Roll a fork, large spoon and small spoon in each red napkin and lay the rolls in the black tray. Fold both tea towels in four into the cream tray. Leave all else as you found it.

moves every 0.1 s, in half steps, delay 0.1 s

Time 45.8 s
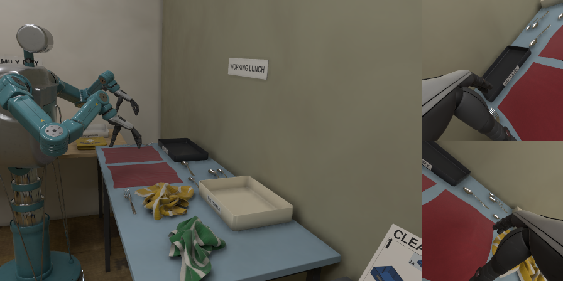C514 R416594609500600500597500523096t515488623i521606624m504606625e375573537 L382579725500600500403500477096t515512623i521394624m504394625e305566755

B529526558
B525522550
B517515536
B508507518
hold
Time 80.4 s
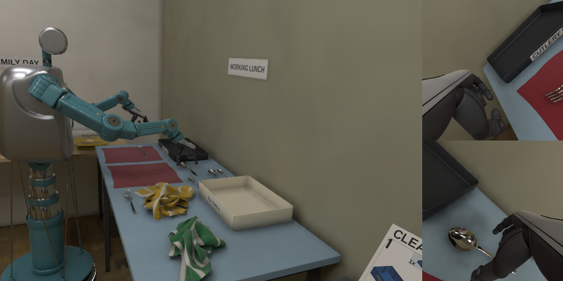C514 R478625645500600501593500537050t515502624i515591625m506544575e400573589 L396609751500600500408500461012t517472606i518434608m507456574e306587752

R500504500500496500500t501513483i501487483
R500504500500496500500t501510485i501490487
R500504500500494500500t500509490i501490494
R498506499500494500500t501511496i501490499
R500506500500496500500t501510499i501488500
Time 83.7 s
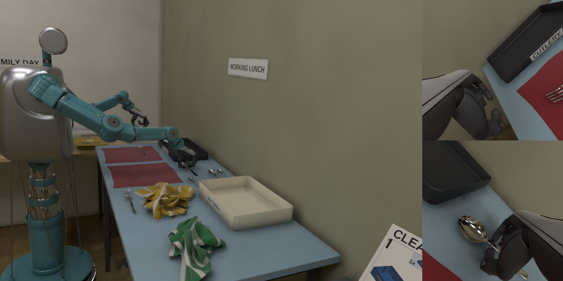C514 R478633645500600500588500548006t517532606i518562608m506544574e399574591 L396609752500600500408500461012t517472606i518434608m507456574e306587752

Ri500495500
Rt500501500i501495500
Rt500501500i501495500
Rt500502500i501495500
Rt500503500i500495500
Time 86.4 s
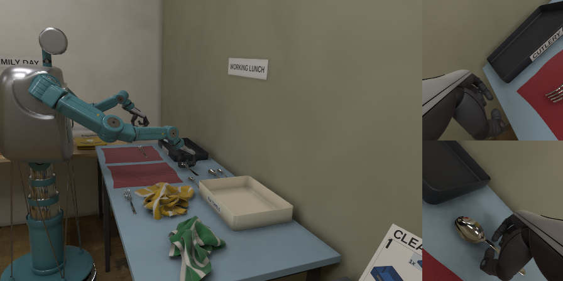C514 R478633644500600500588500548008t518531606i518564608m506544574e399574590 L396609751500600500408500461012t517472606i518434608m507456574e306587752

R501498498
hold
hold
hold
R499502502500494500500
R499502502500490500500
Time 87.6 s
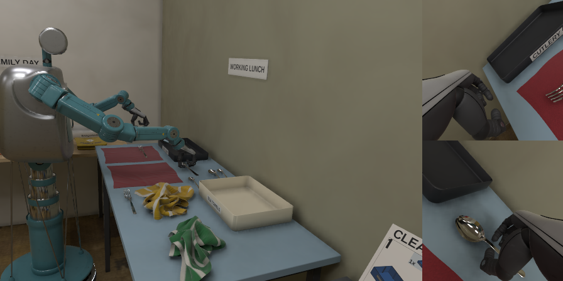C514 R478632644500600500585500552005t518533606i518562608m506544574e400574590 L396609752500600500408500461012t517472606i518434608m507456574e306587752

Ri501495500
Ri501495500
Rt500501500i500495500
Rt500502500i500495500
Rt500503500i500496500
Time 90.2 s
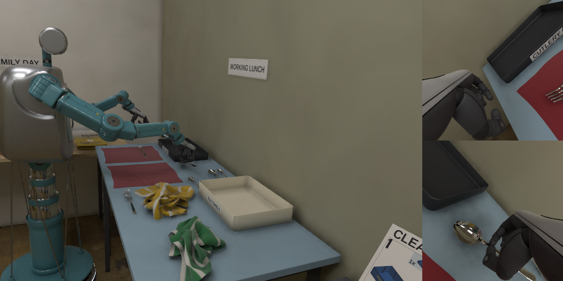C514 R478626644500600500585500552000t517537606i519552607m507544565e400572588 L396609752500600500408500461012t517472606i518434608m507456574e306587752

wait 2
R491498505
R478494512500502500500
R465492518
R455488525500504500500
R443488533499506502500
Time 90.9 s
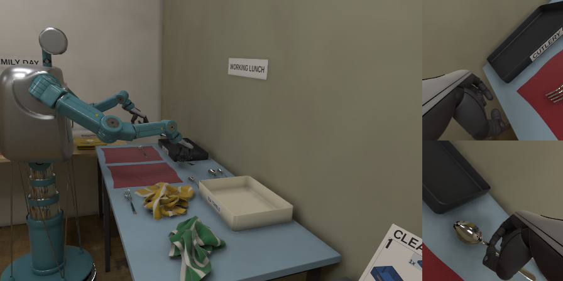C514 R474625647500600500586500551000t517537606i519552607m507544565e399574586 L396609752500600500408500461012t517472606i518434608m507456574e306587752

R434486540499506502500
R430490545500506500500e490516498
R430492549500506500500e491516507
R433496552500506500500e491516518
R434500555
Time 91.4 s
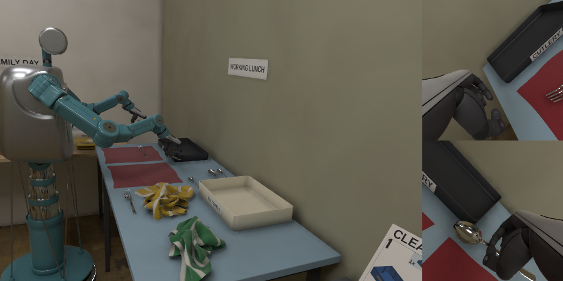C514 R456622658500600500589500546000t517537606i519552607m507544565e396580585 L396609751500600500408500461012t517472606i518434608m507456574e306587752

R436500556499502502500
R438500557499504502500
R439500559500504500500
R439502559500504500500
R439502559
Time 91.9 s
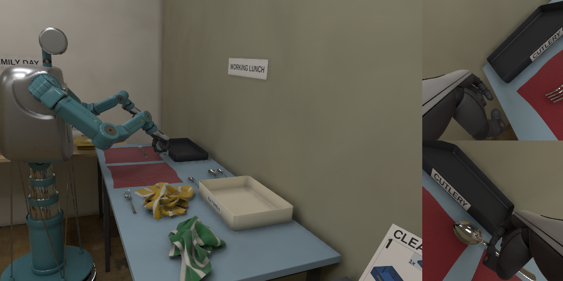C514 R439622673500600500590500543000t517537606i519552607m507544565e392584595 L396609752500600500408500461012t517472606i518434608m507456574e306587752

R441500560500502500500
R444500562500504500500
R446500564500504500500e484500556
R445500566500504500500e482498560
R447502565500504500500e477496562
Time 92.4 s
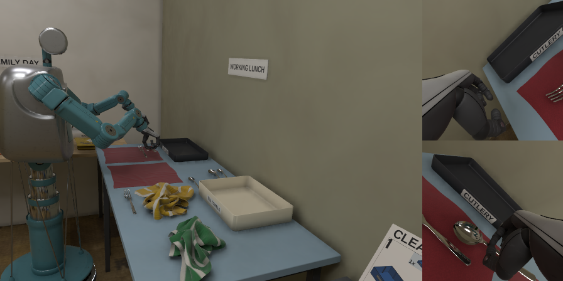C514 R425623688500600500592500540000t517537606i519552607m507544565e388586606 L396609752500600500408500461012t517472606i518434608m507456574e306587752

R449508566e477492562
R454514565500502500500e485480559
R461522558500502500500e492476551
R470522546502502501500e494478541
R479520535e493484532
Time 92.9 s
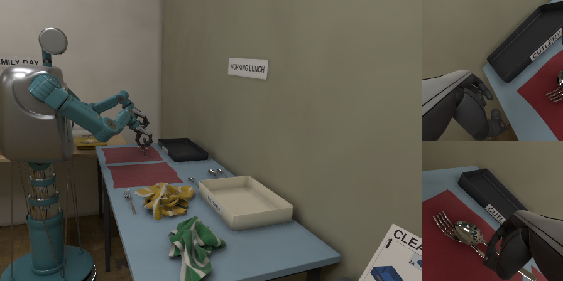C514 R412626705500600499593500538000t517537606i519552607m507544565e383582622 L396609752500600500408500461012t517472606i518434608m507456574e306587752

R486514524e493488523
R493508512e497494512
hold
Rt501504498i500498500m500501499
R501500498500502500500
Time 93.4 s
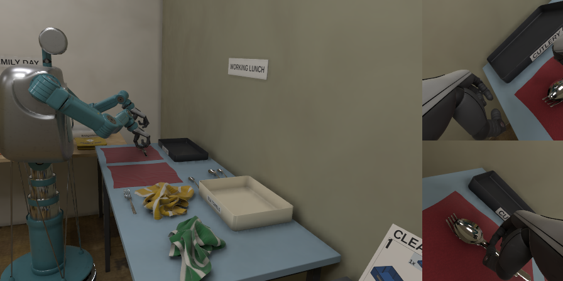C514 R409629710500600500593500537000t517537606i519552608m507544565e382579627 L396609751500600500408500461012t517472606i518434608m507456574e306587752

R500500500 L500500500
hold
hold
hold
R500502500e506494500
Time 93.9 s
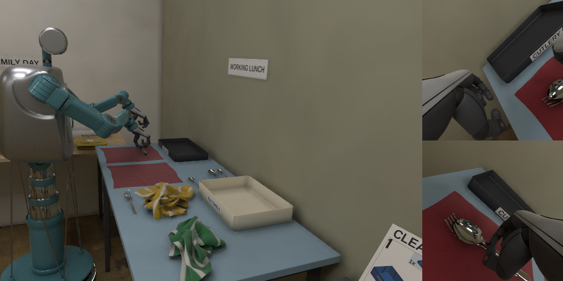C514 R409629710500600500593500537000t518537606i519552608m507545564e382579627 L396609751500600500408500461012t517472606i518434608m507456574e306587752

R498506499e509490499
R498506499e508490501
R497504501e506492502
R499504502e506494502
Re504496502
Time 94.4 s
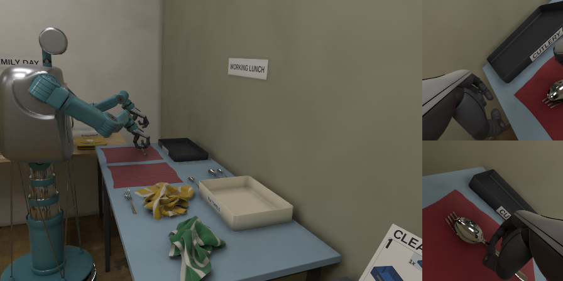C514 R409630710500600500593500537000t518537606i519552608m507545564e384577627 L396609751500600500408500461012t517472606i518434608m507456574e306587752

hold
hold
Rt501502499i500499500
Rt500500499i500499500
Rt500499500i500501500
Rt500498500i500502500
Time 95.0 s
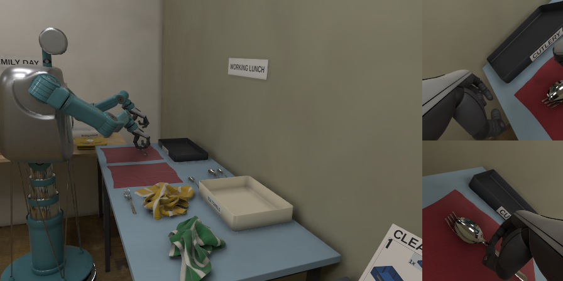C514 R409630710500600500593500537000t518537606i519552608m507545564e384577627 L396609751500600500408500461012t517472606i518434608m507456574e306587752

Rt500498500i500503500
Rt500497500i500504500
Rt500492500i499511500m500499504
Rt500493501m500500506
Rt500497500i499507500m500500506
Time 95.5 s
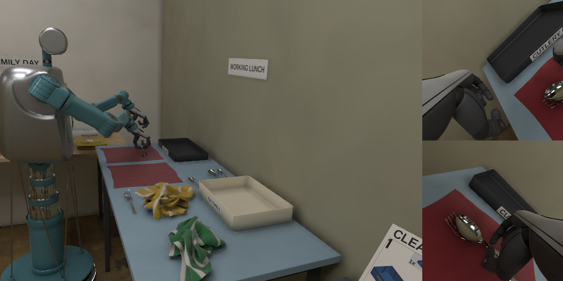C514 R409630710500600500593500537007t518530606i519560608m507544566e384577627 L396609751500600500408500461012t517472606i518434608m507456574e306587752

Rm500500506
hold
hold
R500486500e509486499
R501472498e520472498
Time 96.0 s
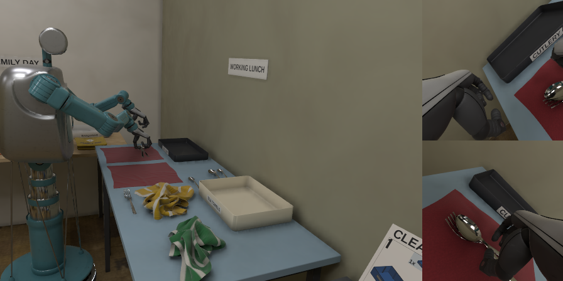C514 R409630710500600500593500537010t518529606i518564608m507544573e384577627 L396609751500600500408500461012t517472606i518434608m507456574e306587752

R504456491m500500501e532466491
R511452479e534472480
R529458456500498500500
R546470435
R556480421
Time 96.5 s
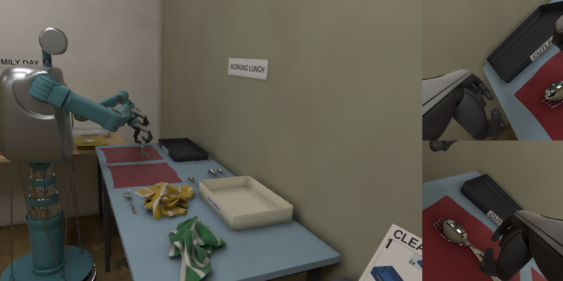C514 R411620706500600500593500537010t518529606i518564608m507544574e392571622 L396609752500600500408500461012t517472606i518434608m507456574e306587752

R558486418
R558492418e531492420
R557494420498498499500e526488420
R557496420e519488421
R557496420
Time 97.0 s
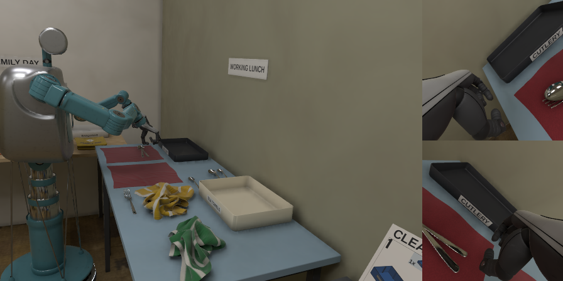C514 R426617684500600500593500538010t518529606i518564608m507544574e401569601 L396609751500600500408500461012t517472606i518434608m507456574e306587752

R558498418
R559500418
R558502418
R557500420e501484434
R557500420e500480437
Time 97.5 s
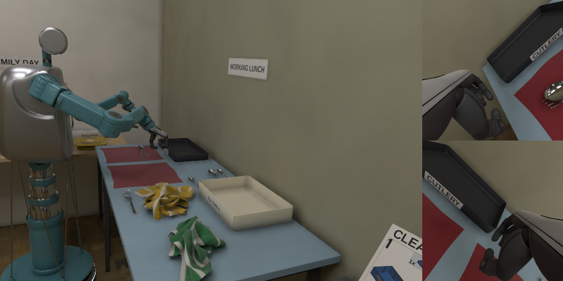C514 R442616663500600500592500538010t518529606i518564608m507544574e403567581 L396609751500600500408500461012t517472606i518434608m507456574e306587752

R557500420
R557500420
R558500418
R558500418
R558500418
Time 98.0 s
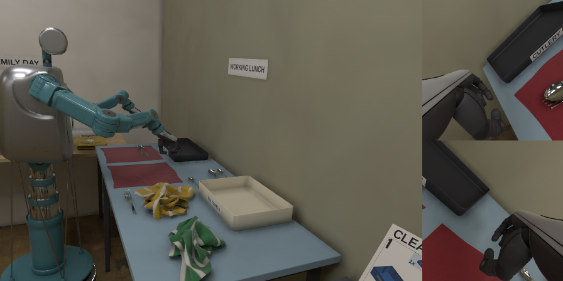C514 R458616639500600500592500538010t518529606i518564608m507544574e401562564 L396609751500600500408500461012t517472606i518434608m507456574e306587752

R559500420
R559502420e495482474
R559504420
R559508420500500500500
R555518423
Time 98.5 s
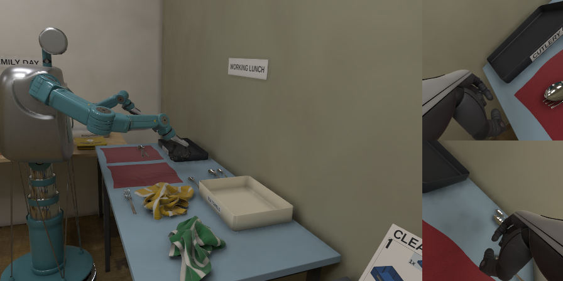C514 R472616620500600500592500538010t518529606i518564608m507544574e400559559 L396609752500600500408500461012t517472606i518434608m507456574e306587752

R555528425
R548530435
R541528448
R529522462
R520516473
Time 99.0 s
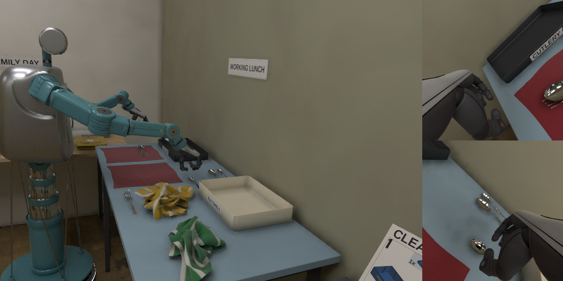C514 R486623601500600500592500538010t518529606i518564608m507544574e401561562 L396609751500600500408500461012t517472606i518434608m507456574e306587752

R511508485
hold
hold
hold
R503502499
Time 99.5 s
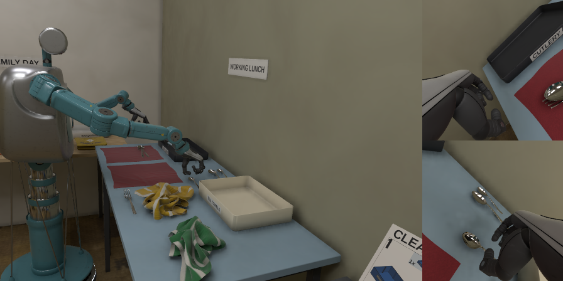C514 R488625599500600500592500538010t518529606i518564608m507544574e401561563 L396609751500600500408500461012t517472606i518434608m507456574e306587752

R503506497
R506508496
R505510493
R507514492
R507520494
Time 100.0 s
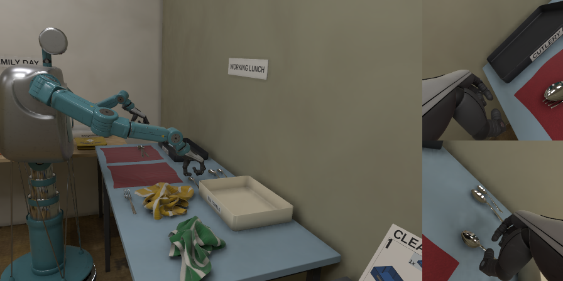C514 R489627598500600500592500538010t518529606i518564608m507544574e402562566 L396609751500600500408500461012t517472606i518434608m507456574e306587752

R503522497
R502522496
R501518498
R500516500
R500512500
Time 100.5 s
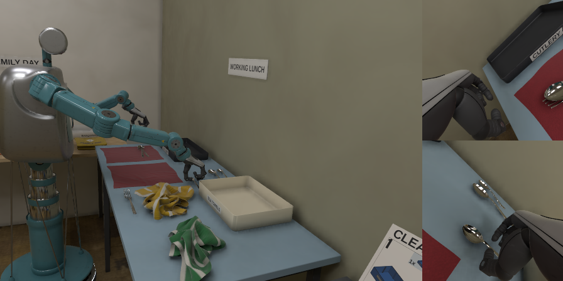C514 R490632597500600500592500538010t518529606i518564608m507544574e402564569 L396609751500600500408500461012t517472606i518434608m507456574e306587752

R500508500
R502504501
hold
R500500500
hold
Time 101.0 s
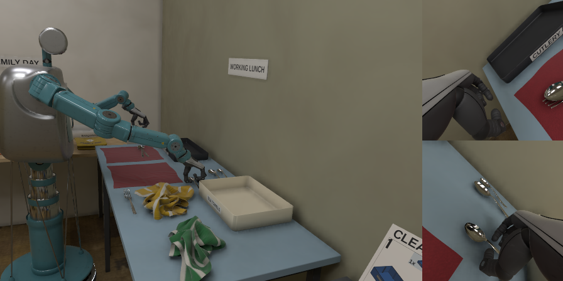C514 R490634597500600500592500538010t518529606i518564608m507544574e402565571 L396609751500600500408500461012t517472606i518434608m507456574e306587752

hold
Rt500505500i501494500
hold
Ri500494500
Ri500494500
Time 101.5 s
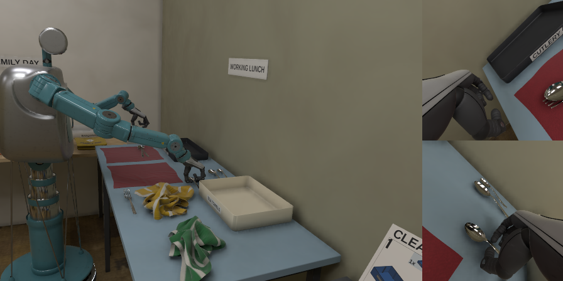C514 R490634597500600500592500538004t518533607i519559608m507544574e402565571 L396609751500600500408500461012t517472606i518434608m507456574e306587752

Ri500494500
Rt500502500i501494499
Rt500503500
Rt500504500
Rt500500499
Rt500501498i500497498m500500498
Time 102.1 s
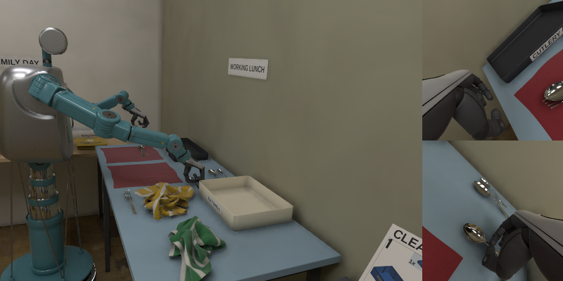C514 R490634597500600500592500538000t518536607i519553608m507544574e402565571 L396609751500600500408500461012t517472606i518434608m507456574e306587752

Rt500502498m500500497
Ri501496498m500500497
Rt500503499m500500497
R500498500m500500497
R500492500m500500497
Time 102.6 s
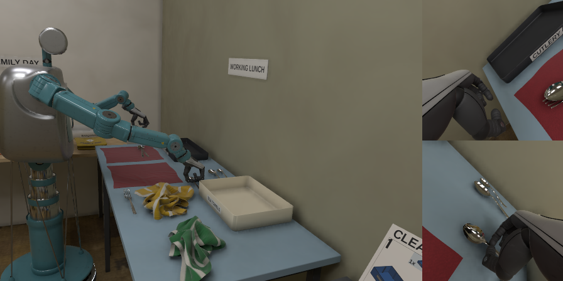C514 R490634597500600500592500538000t518536606i520551607m507544571e402565571 L396609751500600500408500461012t517472606i518434608m507456574e306587752

R500486500m500500497
R500482500m500500497
R500480500
R500480500t501504498i500498499m500500497
R500482500
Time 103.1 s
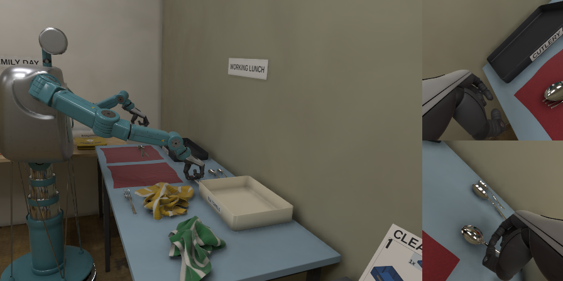C514 R490630597500600500592500538000t517536606i520550607m507544566e402563567 L396609751500600500408500461012t517472606i518434608m507456574e306587752

R500488500
hold
hold
hold
R492496510
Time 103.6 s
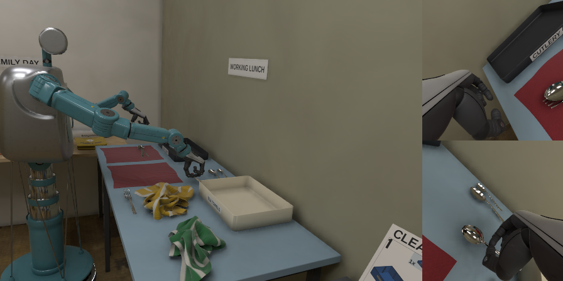C514 R490627597500600500592500538000t517536606i519551607m507544564e402562567 L396609751500600500408500461012t517472606i518434608m507456574e306587752

R483492521e496492477
R472486532
R464482541
R454478555
R446478564
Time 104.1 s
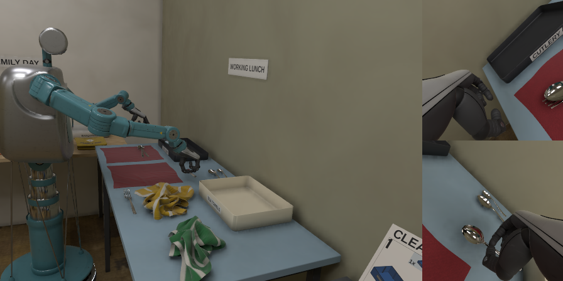C514 R482624606500600500592500538000t517536606i519550607m507544564e400561559 L396609751500600500408500461012t517472606i518434608m507456574e306587752

R443484570
R443490572
R442494573
R442496573
R443496576e507506520
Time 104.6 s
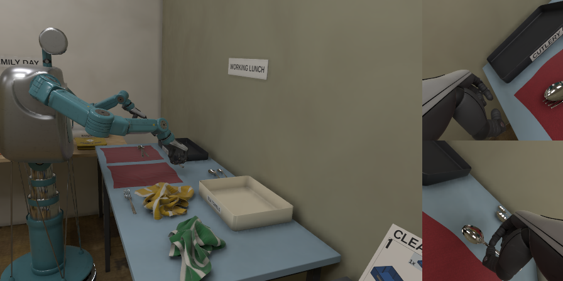C514 R469621623500600500592500538000t517536606i519550607m507544564e399561558 L396609751500600500408500461012t517472606i518434608m507456574e306587752

R443498576e508506527
R445498575
R444498574
R445498575
R445498577
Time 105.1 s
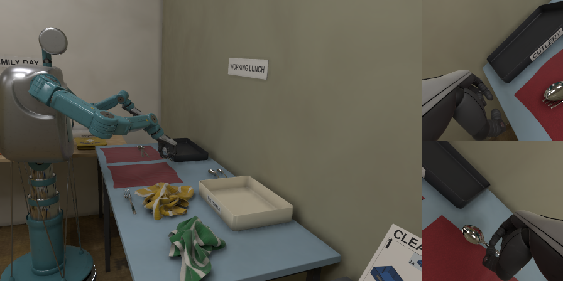C514 R454620642500600500592500538000t517536606i519550607m507544564e400564565 L396609751500600500408500461012t517472606i518434608m507456574e306587752

R445500577
R445500575e508512555
R445500575e506508559
R447498576
R448498578
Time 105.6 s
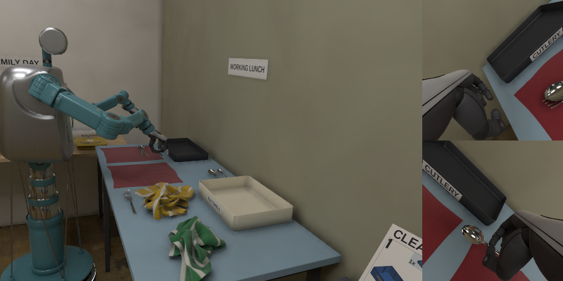C514 R438620664500600500592500538000t517536606i519550607m507544564e402569582 L396609751500600500408500461012t517472606i518434608m507456574e306587752

R447500578
R448500578
R448500578t502504498i500499500e491506574
R450500579e489502575
R451500577e483502577
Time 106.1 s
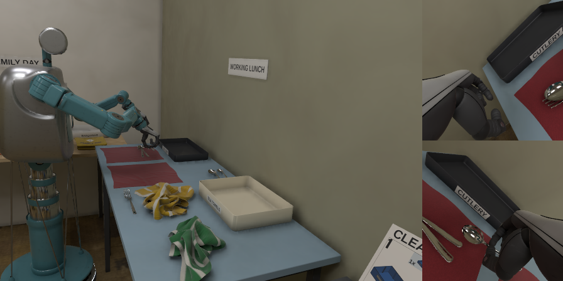C514 R425620683500600500592500538000t518536606i519551607m507544564e400572598 L396609751500600500408500461012t517472606i518434608m507456574e306587752

R450502579e477502577
R450502579
R450506579
R454512576e469482576
R464520565e473480565
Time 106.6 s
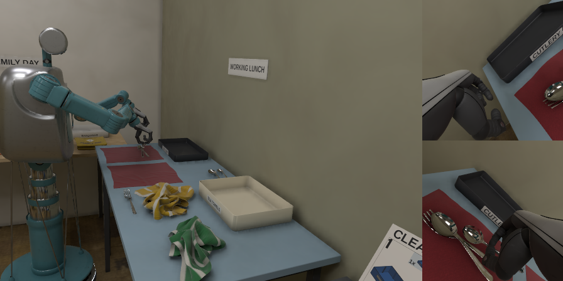C514 R411622706500600500592500538000t518536606i519551607m507544564e392571622 L396609751500600500408500461012t517472606i518434608m507456574e306587752

R478524549
R488530525
R496528509
R500520500
hold
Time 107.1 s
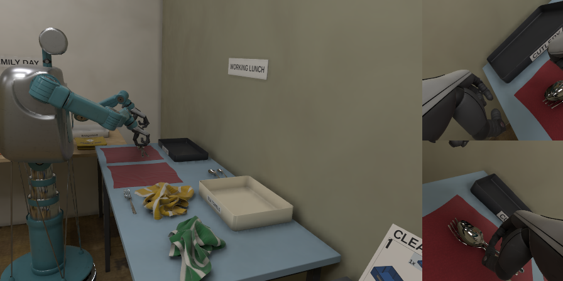C514 R408628712500600500592500538000t518536606i519551607m507544564e387571630 L396609751500600500408500461012t517472606i518434608m507456574e307587752

hold
hold
R500500500
R499502502500502500500
R499504502500504500500
R498506504500504500500
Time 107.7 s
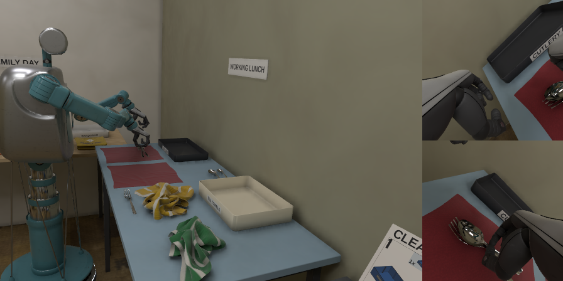C514 R408629713500600500593500537000t519536606i519551607m507544564e386571630 L396609751500600500408500461012t517472606i518434608m507456574e306587752

R497504503500504500500
hold
R500502500
hold
hold
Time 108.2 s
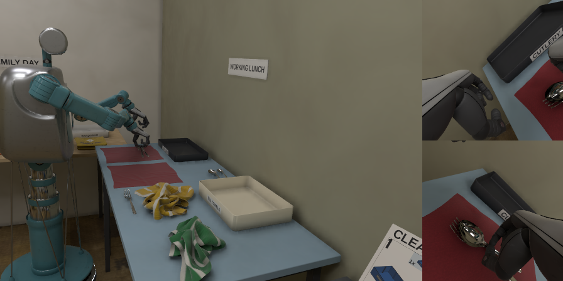C514 R408629713500600500594500535000t519536606i519551607m507544564e386572631 L396609751500600500408500461012t517472606i518434608m507456574e306587752

hold
Rt500502499i500499500
Rt500499500i500499500
Ri500501500
Rt500498500i500502500
Rt500497500i499503500
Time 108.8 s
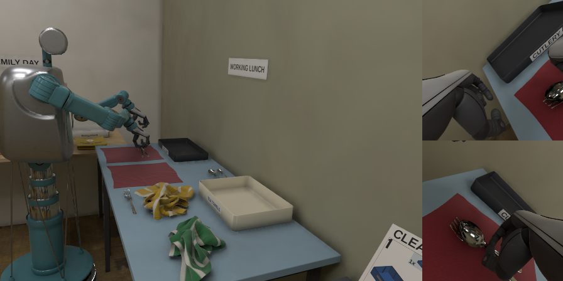C514 R408629713500600500594500535000t519535606i519551608m507544564e385572631 L396609751500600500408500461012t517472606i518434608m507456574e306587752

Rt500497500i499504500
Rt499492500i498511500m500499503
Rt499494500i499511500m500499505
Rt499497500i499508500m499500506
Rt500501500m499500506
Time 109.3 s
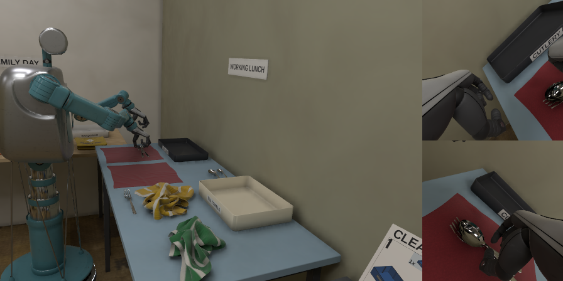C514 R408629713500600500594500535009t518528606i518561608m507543567e385572631 L396609751500600500408500461012t517472606i518434608m507456574e306587752

Rm500500505
Rt500501500m500500502
Rm500501502
hold
hold
R500488500
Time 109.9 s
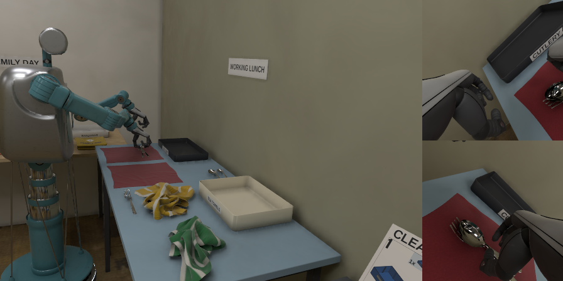C514 R408629713500600500594500535010t518529606i518565608m506544574e385572631 L396609751500600500408500461012t517472606i518434608m507456574e306587752

R500476500
R502460496e519474497
R506452492e527462492
R521450474500498500500e537466472
R538456455e543476453
